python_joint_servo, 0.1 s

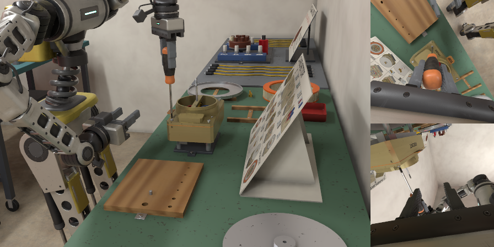R joints 62 75 -126 113 -150 -60 8, 267 -158 152, 25 96 15, -97 25 -1, 48. L joints 123 -4 -110 87 -54 73 119, 373 -86 280, 1 0 -100, -64 77 -1, 31. Torso joints 472. Base. Camera 694 -1163 529, -24 90 -36, 97 24 -4
right.servo_j([1.079, 1.306, -2.202, 1.971, -2.619, -1.050, 0.144])
right.gripper.move(0.048)
left.servo_j([2.152, -0.061, -1.927, 1.519, -0.947, 1.267, 2.073])
left.gripper.move(0.031)
torso.move(0.472)
base.move(0.000, 0.000, 0.000)

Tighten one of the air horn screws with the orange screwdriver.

right.servo_j([1.079, 1.306, -2.202, 1.971, -2.619, -1.050, 0.146])
left.servo_j([2.181, -0.079, -1.971, 1.521, -0.905, 1.229, 2.340])
left.gripper.move(0.014)
